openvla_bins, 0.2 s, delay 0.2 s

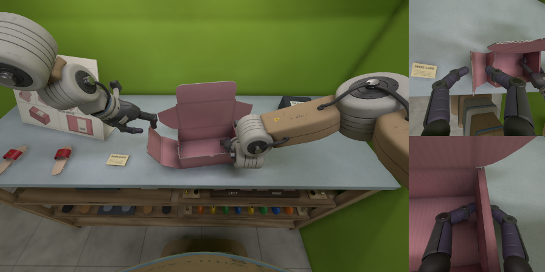R 112 18 652, 0 -14 99, 100 -5 -1, 3, tips 0 -7 142, 0 12 145. L -180 -25 507, 22 25 94, 95 -29 -15, 30, tips 0 24 146, 0 -23 147. Base. Head 0 50. Camera 528, 0 -64 -77

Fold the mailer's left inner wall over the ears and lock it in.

127 128 128 128 128 128 0 128 128 128 128 128 128 123 145 156 134 156 103 61 128 128 128 128 128 128 128 128 128 128 128
